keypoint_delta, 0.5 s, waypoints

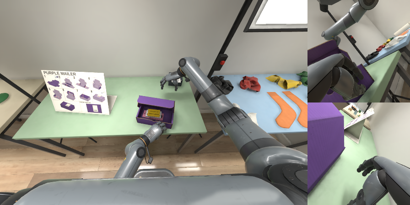R 111 518 537, 1 100 -1, -96 1 28, 82, tips 17 -3 124, 28 96 125, 6 96 125, -17 97 121. L 58 616 259, 47 74 47, -52 67 -53, 12, tips 17 -33 124, 25 -61 125, 6 -61 125, -14 -61 121. Base. Head -1 52. Camera 662, 0 79 62, 100 0 0

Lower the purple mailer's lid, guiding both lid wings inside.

R500500500495500501504500499t501500500i500501500m500500500r500500500 L517499528499501500498501501t500500500i500500500m500500500r500499500 B500500500 E499500
